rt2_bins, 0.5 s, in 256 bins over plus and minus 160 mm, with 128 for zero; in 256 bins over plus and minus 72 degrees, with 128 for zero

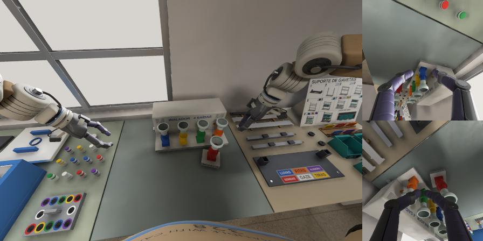R 410 -307 221, 12 18 -98, -81 59 0, 5, tips 0 -11 146, 0 10 147. L 412 240 222, 16 -39 -91, 92 39 0, 40, tips 0 28 146, 0 -28 147. Base. Head -7 45. Camera 99 -10 610, 69 -9 -72, -12 -99 0

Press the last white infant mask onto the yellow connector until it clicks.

0 79 115 134 128 128 128 174 128 118 128 128 138 128 128 128 128 128 128 128 174 128 128 128 128 128 128 128 128 128 128 128
